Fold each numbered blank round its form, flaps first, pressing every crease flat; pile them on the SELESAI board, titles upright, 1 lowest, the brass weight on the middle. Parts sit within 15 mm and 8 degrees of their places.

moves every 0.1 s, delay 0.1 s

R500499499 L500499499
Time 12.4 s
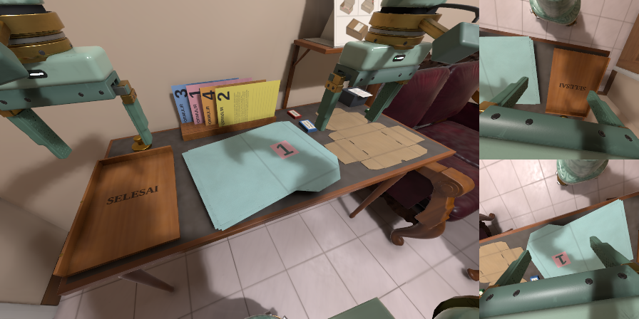C546 R553546319501600500404500472110e616507287 L447544300500600499404500472110e394500252 E484545

R500497499 L500497499
R500490498e500490496 L500490498e504485494
R501482498501500500500e500478492 L501482498501500500500e506474489
R501476497e498469489 L501476497e508470489
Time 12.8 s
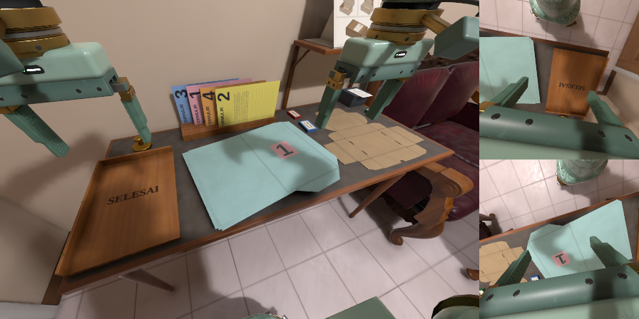C546 R553545320500600500404500472110e616508287 L447543300500600499404500472110e394499252 E484545

R500474498e496466488 L501474498e508472491
R500477500e496466487 L500477500e507475493
R500481500e495464486 L500481500e505478494
R500481499e496466487 L500482499e505479495
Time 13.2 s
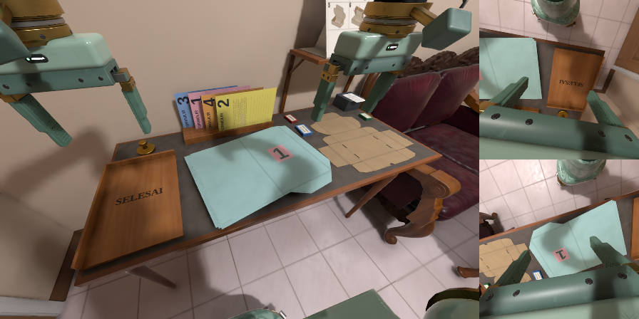C546 R552543324501600500404501472110e613502286 L446542304500600500404500472110e396496252 E484545

R501478498501500501500e498472489 L500480499e505479495
R502475496502500501500e501476490 L500480500e505479496
R502474494502500501500e502478491 L500481501e505479496
R502474493502500500500e502478491 L500481501e506479497
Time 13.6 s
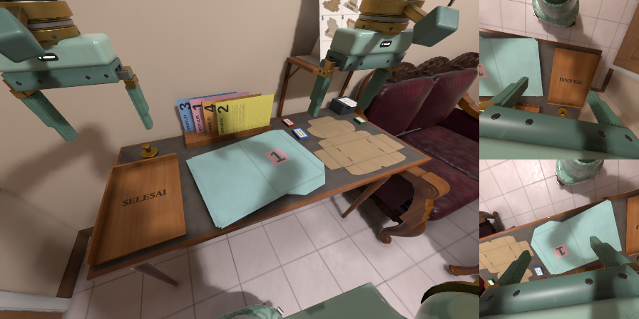C546 R551542327500600502404500472110e611498285 L445543309500600500404500472110e397496254 E484545

R501478494502500500500e502479492 L500484501500500500500e504481498
R500486496e502484495 L500491500e503486499
L499498500499500500500
L499501501
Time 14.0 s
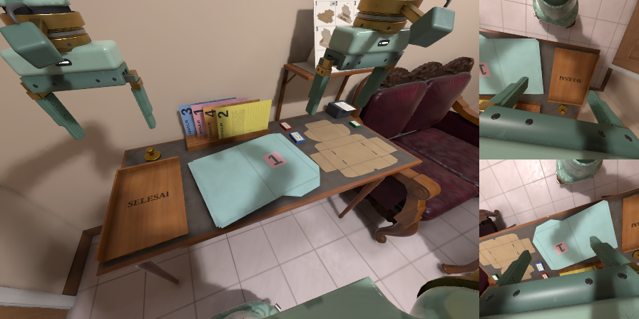C546 R551543328499600504404500472110e611497286 L444545312500600500404500472110e398496257 E484545

R500500501
hold
hold
E506504
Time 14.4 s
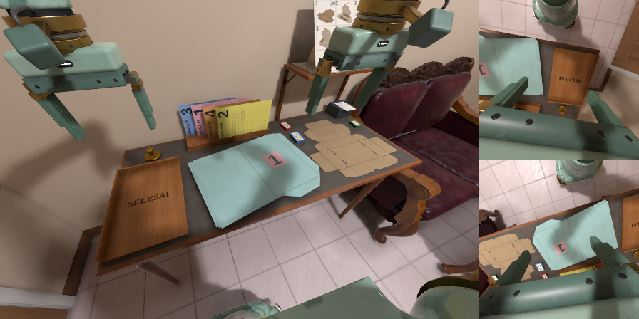C546 R551543328499600504404500472110e611497286 L444545312500600499404500472110e399495257 E484545

E524517
E545532
E553538
E540529
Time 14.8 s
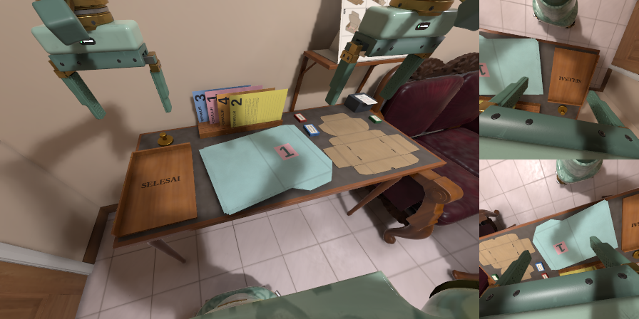C551 R562541323500600504401500484110e617495273 L454544319500600499401500483110e402494269 E491550

L500499499
hold
hold
hold
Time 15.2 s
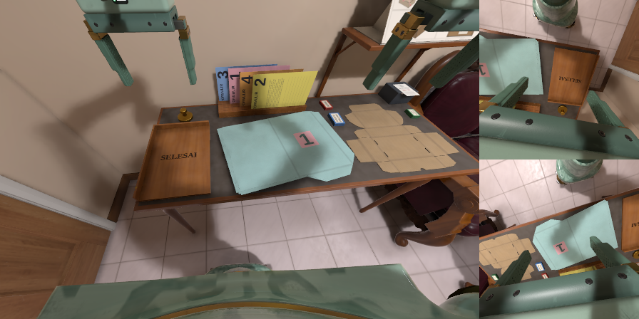C555 R571539317500600504400500494110e620494262 L463542325500600499400500494110e407492280 E497554

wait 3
L500500500500501500500
L501502501501504500500
L502505502501508500500
L502509504501512501500
L503512505501516501500
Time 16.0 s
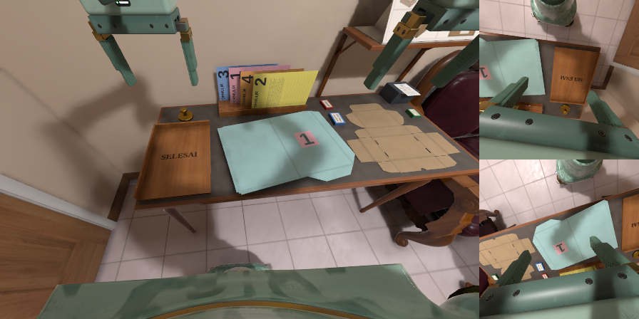C555 R571539317500600504400500494110e620494262 L464543326500600500400500501110e407493282 E497554

L505515507502521501500
L506517508503525502500
L507520509503528502500e502517512
L509522509503532501500e502520513
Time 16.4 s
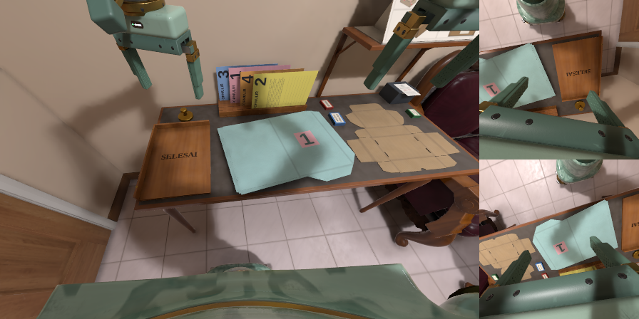C555 R571539317500600504400500494110e620494262 L466550329498600503405497531110e407500286 E497554

L511524510504535501500
L512526511504537502500
L513527511505540502500
L514527510506542501500
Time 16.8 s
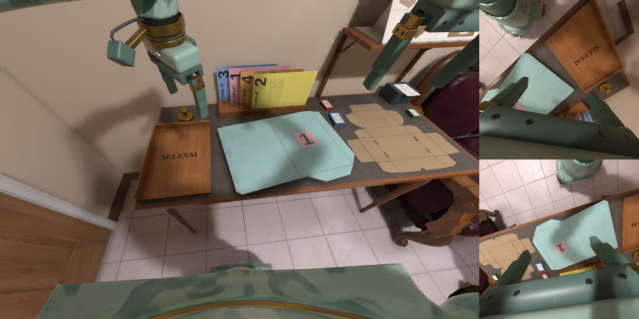C555 R571540317500600504400500494110e620494262 L470561334498600509434492575110e409511293 E497554

L515526510507542502500
R500499499 L516526510508542502500
L516526510509543502500
L515526510510543503500e501542504
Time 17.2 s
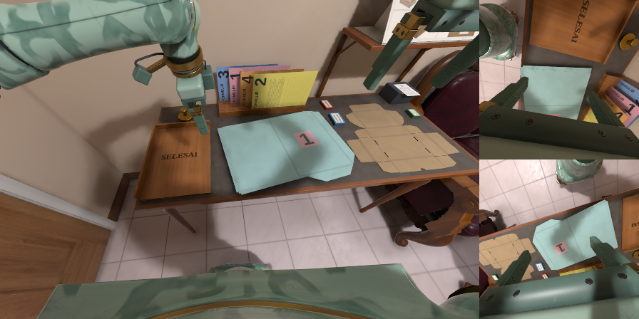C555 R571540317500600504400500494110e620494262 L477574338504598518493483598110e410527298 E497554

L514524509511541504500e503544502
L513523509513539504500e503544499
L511521508514538505500e502543496
L509520508514536506500e502543493
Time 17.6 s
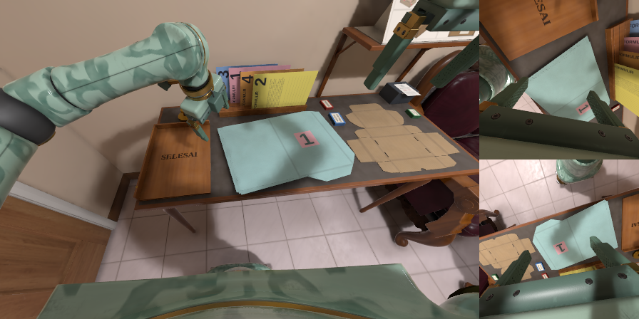C555 R571540317500600504400500494110e620494262 L483585343513595528553470579110e411546299 E497554

L506520508514533507500e503541491
L503519507514530508500e502539488
L500517507514527509500e502537487
L497516507514524509500e502535485
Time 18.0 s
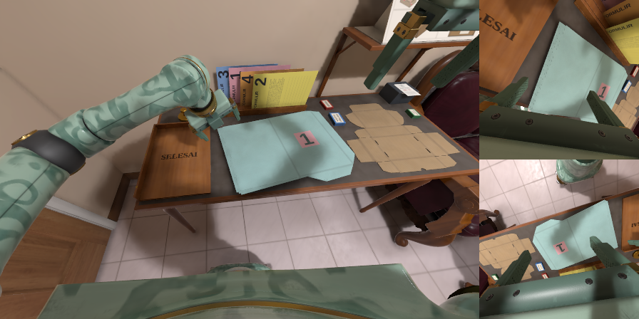C555 R571540317500600504400500494110e620494262 L486594346520590538587466535110e412564295 E497554

L495516506513522510500e502532484
L493515504512519511500e502528484
L491514503510516511500e502526484
L490513503509514510500e502523485
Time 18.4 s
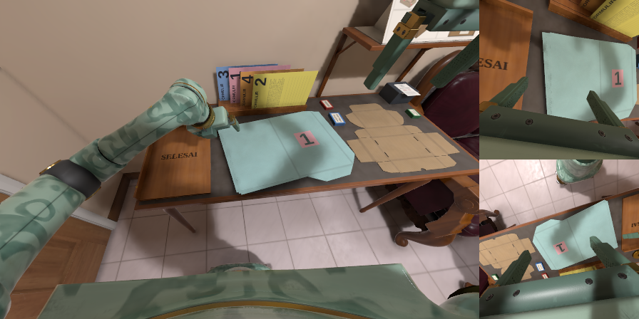C555 R571540317500600504400500494110e620494262 L484601349522586547597477497110e413578288 E497554

L491511503508512509500e502519486
L491509502506510508500e502516488
L492508500505508508500e502513490
L494507500504506506500e501509492
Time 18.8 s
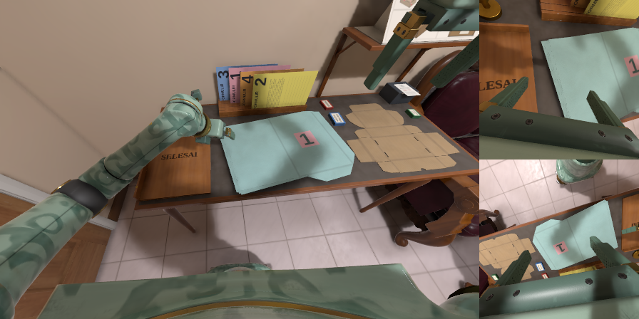C555 R571539317500600504400500494110e620494262 L480606350520583552597492476110e414586282 E497554

L495504501503503504500e501506494
L497502500501501502500e501504497
L500500499500501501500
L500500499
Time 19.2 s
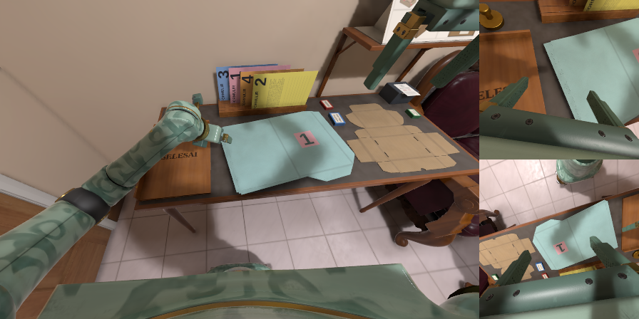C555 R571540317500600504400500494110e620494262 L478609350517582555595500470110e415589280 E497554

hold
hold
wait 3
R499501500500502501500
R497503502500504502500
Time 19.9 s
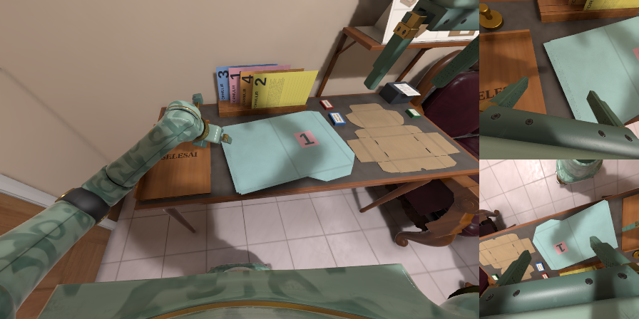C555 R571539317500600504400500494110e620494262 L478609350517582554595500470110e415589280 E497554

R496506503500505502500e503510508
R496508505499507503500e505515511
R495510506499510505500e506518512
R494512507499513506500e506520512
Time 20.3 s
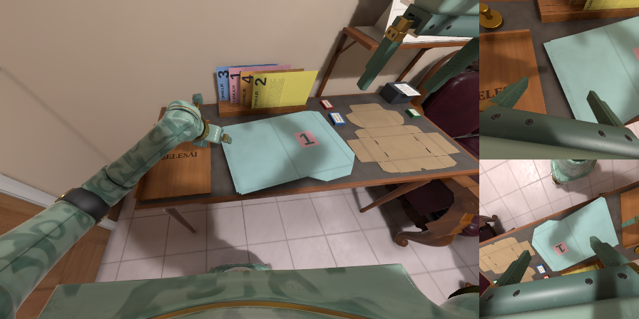C555 R570542318497600503400497502110e622497265 L478609350517582554595500470110e415589280 E497554

R495514508498515507500e507523512
R497515509497518508500e507525511
R500517509496521508500e509530509
R502518509496524508500e510534507
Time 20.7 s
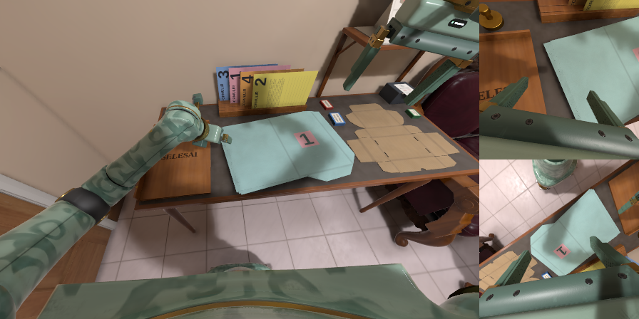C555 R568548322488599502404487526110e624507270 L478609350517582554595500470110e415589280 E497554

R506518509495527508500e510531502
R510519508495529508500e510530498
R514519507494531508500e511532495
R518519506493532507500e510531492 Le501501500
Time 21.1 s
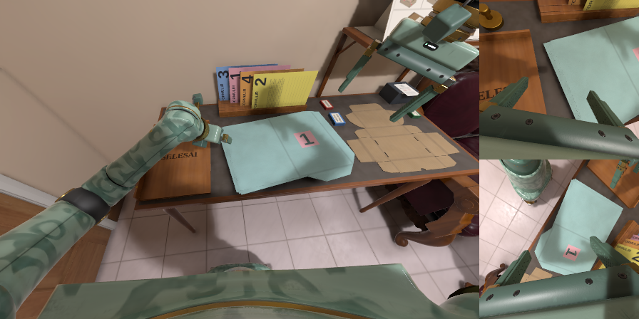C555 R570557326476597502425480563110e629521271 L478609350517582554595500470110e415589280 E497554

R522520505493533505500e509528488
R526519504493533504500e509523485
R528517502492532503500e508519484
R529516500493531502500e507515484
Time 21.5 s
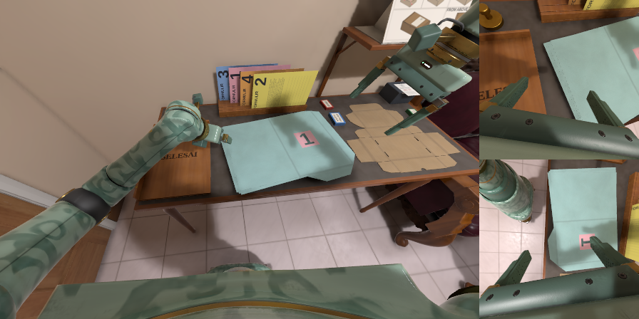C555 R580565329470595505466484593110e633533266 L478608350517582554595500470110e415589279 E497554

R530515498494530501500e507513481
R529512497494528500500e506509483
R527510496494525499500e504504487
R523508496495521499500e504502487
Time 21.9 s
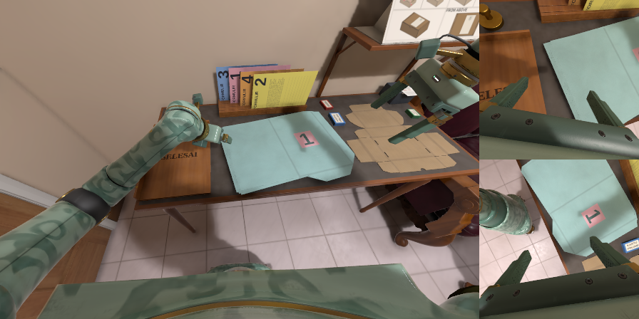C555 R593572328471595509512494599110e636539259 L478609350517582554595500470110e415590280 E497554

R520505497497518499500e503501489
R516504497498514499500e502502491
R512503497498510499500
R507501498499506499500
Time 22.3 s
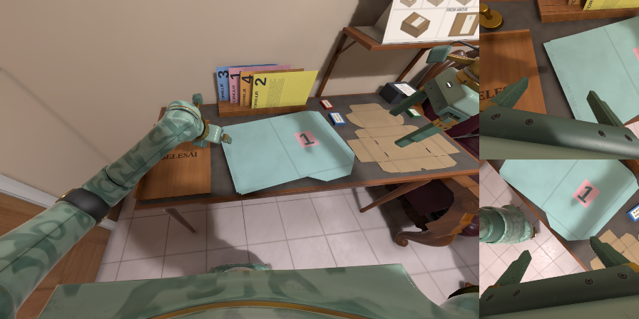C555 R602575327475596511539499592110e638540254 L478609350517582554595500470110e415590279 E497554

hold
R500500499
hold
hold
hold
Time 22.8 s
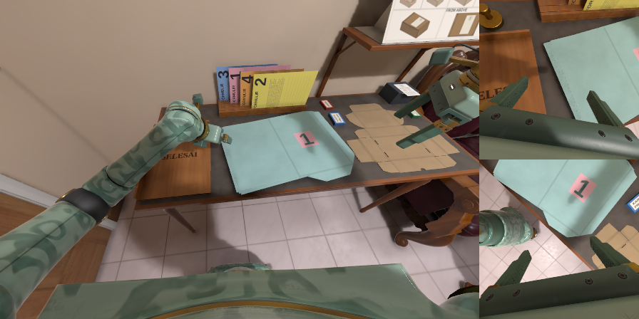C555 R604575327477596512544500590110e638540253 L478609350517582554595500470110e415590279 E497554

hold
hold
R500499499
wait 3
B501498504
B505492513
B510485524
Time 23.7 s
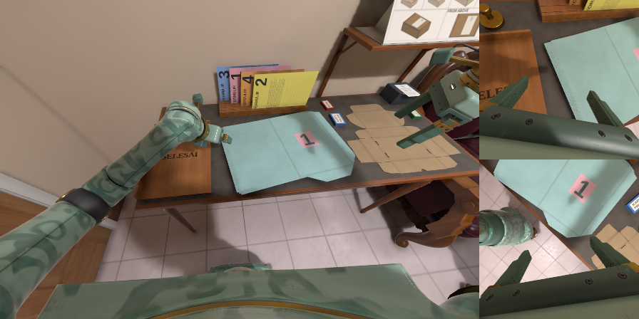C555 R604575327477596512544500590110e638540252 L478609350517582554595500470110e415590280 E497554

B514479535
B518473545
B522468553
B525465560
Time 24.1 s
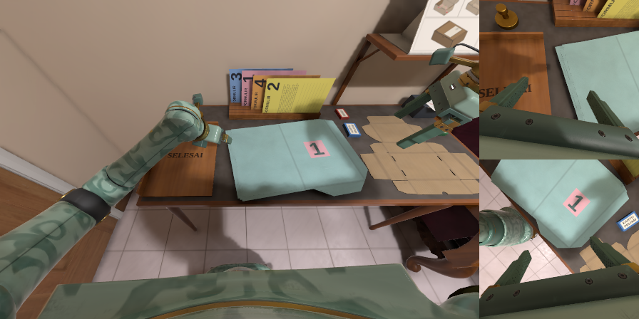C555 R604575327477596512544500590110e637540249 L478609350517582554595500470110e415590280 E497554

R500500501 B527462565
B528461567
B528461567
B527461565
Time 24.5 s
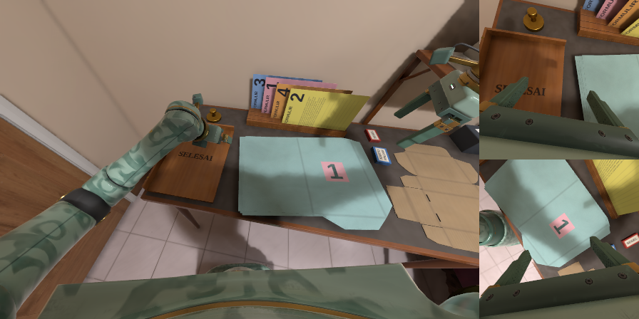C555 R604575327476596512544500590110e636540248 L478609350517582554595500470110e414590280 E497554

B525463562
B523467557
B520471549
B516476540
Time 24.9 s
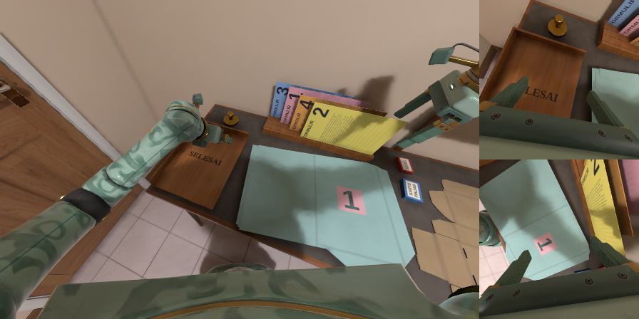C555 R604575327476596512544500590110e637540249 L478609350517582554595500470110e414590280 E497554

B512482530
B508489519
hold
hold
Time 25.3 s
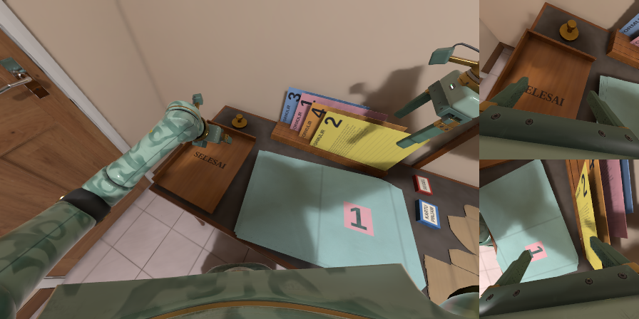C555 R604575327476596512544500590110e637540252 L478609350517582554595500470110e414590279 E497554

hold
hold
hold
hold
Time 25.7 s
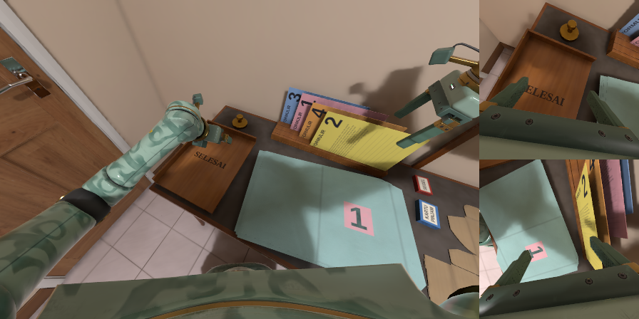C555 R604575327476596512544500590110e638540253 L478609350517582554595500470110e415590279 E497554

hold
R507505515500500500468
R514510532500500500460
R515513539499500500460
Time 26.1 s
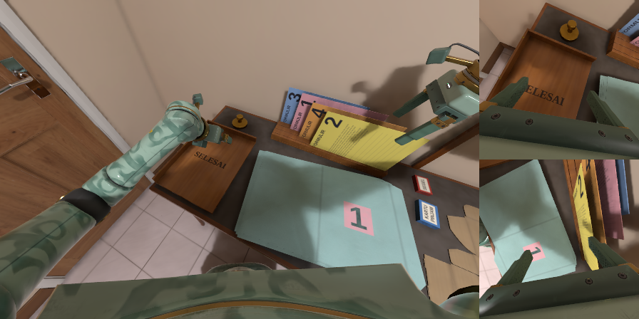C555 R606577332476596512544500590089e637541256 L478609350517582554595500470110e415590280 E497554

R515512538499501500460
R515511537500501500460
R515511534501500499480
R509507521
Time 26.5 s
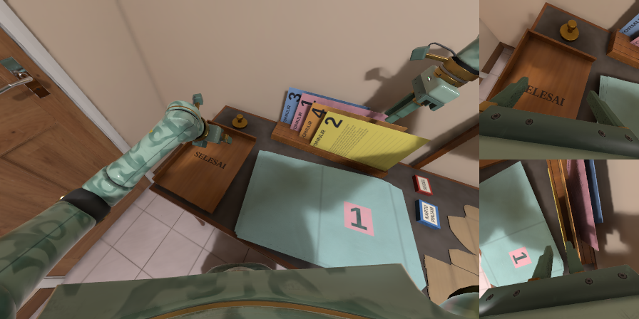C555 R613582348476596510545502589015e631545270 L478609350517582554595500470110e415590280 E497554

R503502507
hold
hold
R505501511
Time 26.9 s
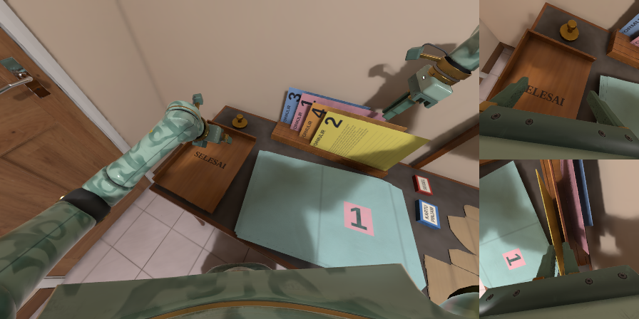C555 R614584351477597511545501589015e628546275 L478609350517582554595500470110e415590280 E497554

R511503521
R512504525
R511504523500501500500
R507506515
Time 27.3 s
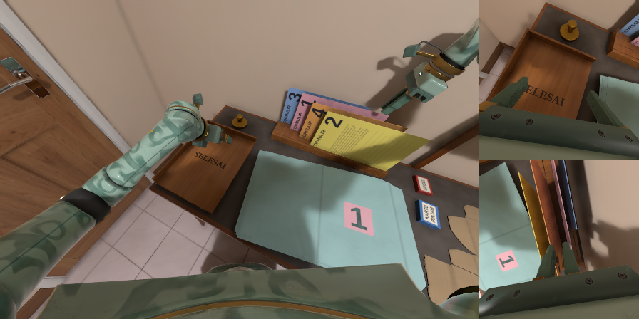C555 R618585360476597511545501589015e623545282 L478609350517582554595500470110e415590279 E497554

R504510507
R502514503
R501516501
R500514500
